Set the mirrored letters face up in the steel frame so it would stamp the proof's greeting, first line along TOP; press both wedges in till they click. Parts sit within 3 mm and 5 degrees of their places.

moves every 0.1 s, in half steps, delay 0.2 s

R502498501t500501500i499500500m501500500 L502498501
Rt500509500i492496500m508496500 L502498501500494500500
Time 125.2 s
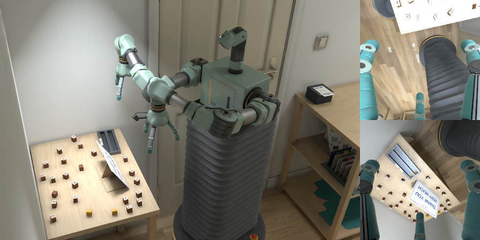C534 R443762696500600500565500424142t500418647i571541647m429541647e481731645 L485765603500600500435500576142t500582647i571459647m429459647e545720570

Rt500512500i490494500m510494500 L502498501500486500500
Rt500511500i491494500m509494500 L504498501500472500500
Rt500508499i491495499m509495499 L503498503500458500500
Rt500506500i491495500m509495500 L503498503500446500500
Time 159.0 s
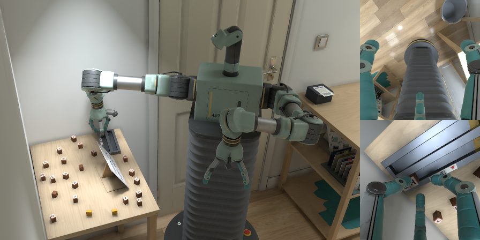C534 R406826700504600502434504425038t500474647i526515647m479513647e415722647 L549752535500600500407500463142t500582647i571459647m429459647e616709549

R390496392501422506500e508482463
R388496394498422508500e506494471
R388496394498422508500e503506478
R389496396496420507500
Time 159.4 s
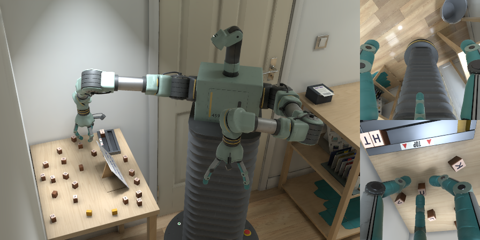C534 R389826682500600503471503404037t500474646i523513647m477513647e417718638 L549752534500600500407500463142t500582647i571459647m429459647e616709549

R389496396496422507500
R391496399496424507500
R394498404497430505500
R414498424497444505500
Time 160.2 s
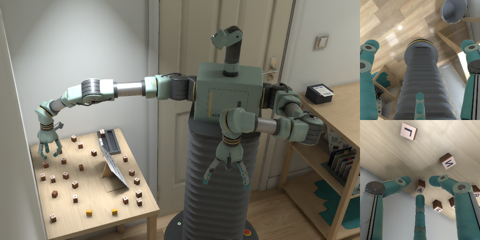C534 R352826648494600497553501415037t500474646i523513647m477513647e416731638 L548752534500600500407500463142t500582647i571459647m429459647e616709549

R485502486498490502500
R494502490
hold
hold
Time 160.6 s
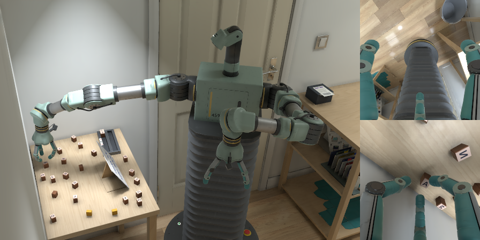C534 R347828645493600495559501419037t500474646i523513647m477513647e416740640 L549752535500600500407500463142t500582647i571459647m429459647e616709549

hold
hold
hold
R506496501
R508494502
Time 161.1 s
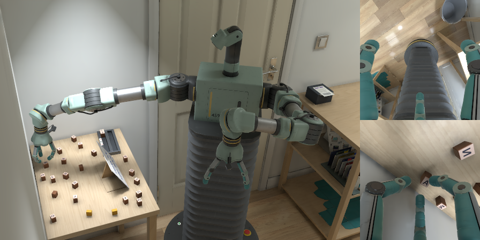C534 R347828644493600495560500420037t500474646i523513647m477513647e416742640 L549752535500600500407500463142t500582647i571459647m429459647e616709549

hold
hold
hold
hold
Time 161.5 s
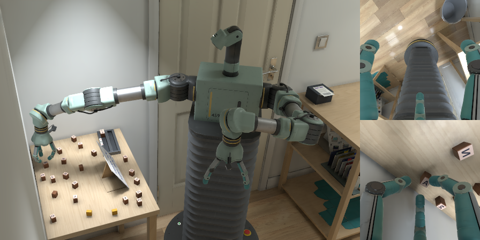C534 R347828644493600495560500420037t500474646i523513647m477513647e416741640 L549752534500600500407500463142t500582647i571459647m429459647e616709549

R508510502
R508524500500498500500
R508532500
R506528499
R506518499
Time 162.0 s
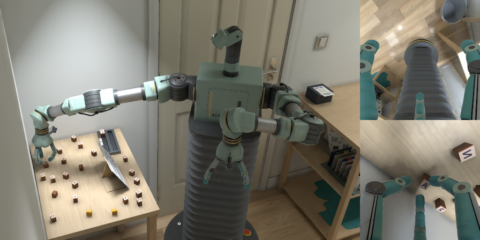C534 R348831644493600495561500421037t500474646i523513647m477513647e416743639 L549752535500600500407500463142t500582647i571459647m429459647e616709549

R506506501
hold
hold
Ri493496500m506496500
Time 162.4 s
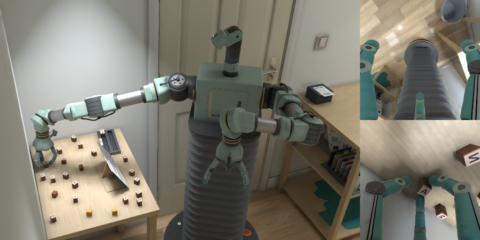C534 R348835644493600495561500421037t500474646i523513647m477513647e417750640 L549752535500600500407500463142t500582647i571459647m429459647e616709549

hold
hold
hold
Ri497499499m503499499
Ri496498499m505499499
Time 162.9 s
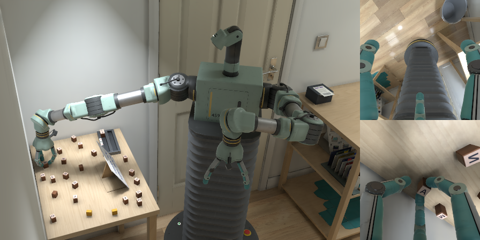C534 R348835644493600495561500421029t500474646i518510647m482510647e417750640 L549752534500600500407500463142t500582647i571459647m429459647e616709549

Ri496498498m506498498
Ri495498498m507498498
Ri494499497m508499497
Ri493500497
hold
